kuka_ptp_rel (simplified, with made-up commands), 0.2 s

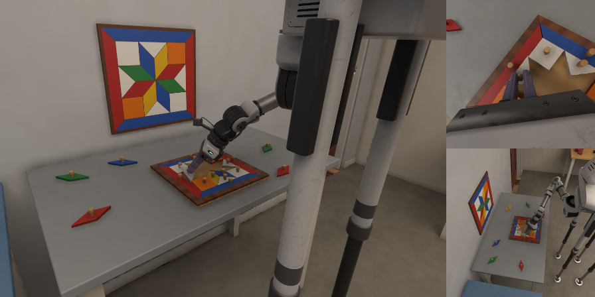R joints 76 95 -122 144 -140 34 40, 585 63 52, 41 47 -78, 75 -66 -1, 12. Torso joints 646. Base. Camera -80 493 449, 70 -60 -38, -64 -77 3

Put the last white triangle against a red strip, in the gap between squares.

PTP_REL {A1 -5.40, A2 3.48, A3 1.30, A4 -1.37, A5 6.28, A6 2.54, A7 0.59}
GRIP(0.0)
